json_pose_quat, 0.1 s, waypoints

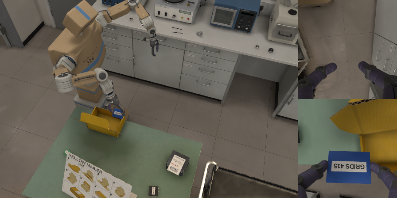R 452 -376 1087, 31 -10 -95, -93 16 -32, 72, tips 0 -41 146, 0 47 146. L 467 329 1003, 17 5 -98, 2 100 6, 39, tips 0 28 146, 0 -27 146. Base. Camera 954 -1229 2506, -20 57 -79, 94 34 1
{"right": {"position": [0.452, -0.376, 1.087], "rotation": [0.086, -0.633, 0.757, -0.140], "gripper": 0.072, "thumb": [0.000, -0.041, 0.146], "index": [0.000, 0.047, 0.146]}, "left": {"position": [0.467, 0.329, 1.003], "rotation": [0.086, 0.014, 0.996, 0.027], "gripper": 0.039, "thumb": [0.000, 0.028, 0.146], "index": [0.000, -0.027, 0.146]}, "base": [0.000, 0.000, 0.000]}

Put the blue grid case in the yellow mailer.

{"right": {"position": [0.397, -0.374, 1.036], "rotation": [-0.025, -0.656, 0.739, -0.153], "gripper": 0.057, "thumb": [0.000, -0.024, 0.143], "index": [0.000, 0.018, 0.142]}, "left": {"rotation": [0.085, 0.014, 0.996, 0.021], "index": [0.000, -0.028, 0.146]}, "base": [0.000, 0.000, 0.001]}
